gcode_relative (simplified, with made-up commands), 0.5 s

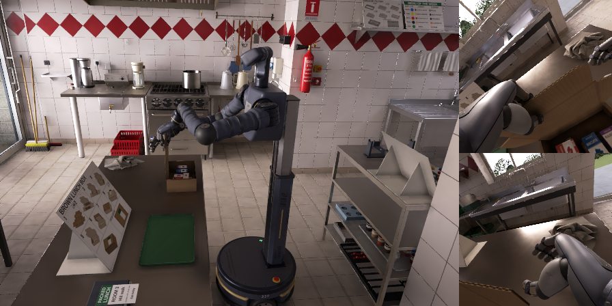R 618 -163 1017, 16 81 -56, 98 -20 0, 51, tips 15 14 124, 21 80 125, 4 80 125, -13 80 122, -27 83 109. L 564 25 1118, 0 0 -100, -100 3 0, 0, tips 16 -38 124, 23 -50 125, 5 -51 124, -13 -50 122, -27 -50 109. Base. Camera 497 1674 1740, -16 -91 -38, -99 16 3

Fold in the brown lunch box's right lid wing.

T1 G91 G1 X-27.1 Y1.3 Z-0.1 A0.0 B0.0 C0.0 S51.2
T2 G91 G1 X0.0 Y0.0 Z0.0 A0.0 B0.0 C0.0 S0.4
T2 M100 (little) 0.0 0.8 -0.3
